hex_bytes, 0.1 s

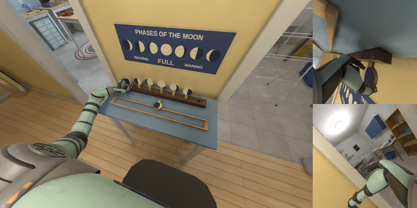R 353 31 241, -29 5 96, 96 3 29, 81, tips 13 -10 103, 18 89 104, 3 90 105. L -218 479 544, 45 -22 86, -79 -54 28, 34, tips 13 -7 105, 13 -70 105, 6 -38 52. Base. Head 20 46. Camera 1348, -4 81 59, 100 5 0

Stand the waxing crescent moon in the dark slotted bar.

8008008008008008000008008008008008008008008008008077FA7FD800800800C38800800800800800800800800800800800800800800
